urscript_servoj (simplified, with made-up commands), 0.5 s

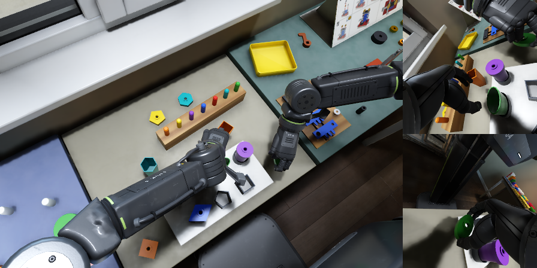R joints 86 58 -103 119 117 -70 -85, 334 -161 852, 0 -1 -100, -73 69 0, 52, tips 13 7 104, 20 73 105, 5 71 105, -8 36 47, -19 35 43. L joints 105 31 -117 121 57 -40 57, 438 -6 890, 0 -1 -100, -62 78 -1, 46, tips 13 -13 104, 20 -71 106, 5 -71 105, -8 -34 55, -18 -33 49. Torso joints 664. Base. Camera 300 172 1535, 29 -24 -93, -54 -84 5
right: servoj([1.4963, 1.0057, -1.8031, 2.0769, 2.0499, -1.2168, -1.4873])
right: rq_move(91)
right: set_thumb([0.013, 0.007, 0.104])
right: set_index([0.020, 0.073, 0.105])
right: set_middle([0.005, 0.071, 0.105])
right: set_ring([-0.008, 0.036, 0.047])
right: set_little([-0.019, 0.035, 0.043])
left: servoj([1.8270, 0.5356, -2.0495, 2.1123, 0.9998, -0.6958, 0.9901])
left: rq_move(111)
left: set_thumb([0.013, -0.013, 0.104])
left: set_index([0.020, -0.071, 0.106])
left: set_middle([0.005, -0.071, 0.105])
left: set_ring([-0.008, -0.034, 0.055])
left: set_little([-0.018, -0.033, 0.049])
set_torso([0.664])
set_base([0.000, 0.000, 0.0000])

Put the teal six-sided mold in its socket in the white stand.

right: servoj([1.5822, 0.8628, -1.7746, 2.0699, 2.0170, -0.9720, -0.9768])
right: rq_move(142)
right: set_thumb([0.014, 0.038, 0.098])
right: set_index([0.018, 0.056, 0.104])
right: set_middle([0.005, 0.056, 0.102])
right: set_ring([-0.008, 0.036, 0.048])
right: set_little([-0.018, 0.035, 0.044])
left: servoj([1.9193, 0.8499, -2.1707, 2.0703, 1.1105, -0.6503, 0.8300])
left: rq_move(94)
left: set_thumb([0.012, -0.008, 0.104])
left: set_index([0.020, -0.071, 0.105])
left: set_ring([-0.008, -0.034, 0.056])
left: set_little([-0.018, -0.033, 0.050])
set_base([0.000, 0.000, -0.0001])
